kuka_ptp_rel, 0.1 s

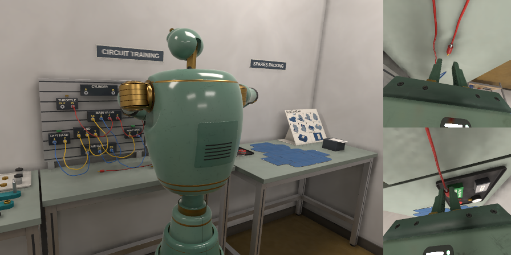R joints 97 60 -129 108 -151 96 -59, 397 -444 63, 0 -51 -86, 100 -1 0, 12. L joints 83 -10 -114 71 -139 118 -46, 407 10 52, 0 50 -86, -100 1 0, 26. Torso joints 352. Base. Camera -886 560 523, 84 -51 -20, -51 -86 5

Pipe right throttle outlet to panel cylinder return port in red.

R: GRIP(0.5)
L: PTP_REL {A1 -0.69, A2 -0.90, A3 -0.23, A4 -1.58, A5 -0.05, A6 -0.37, A7 -0.24}
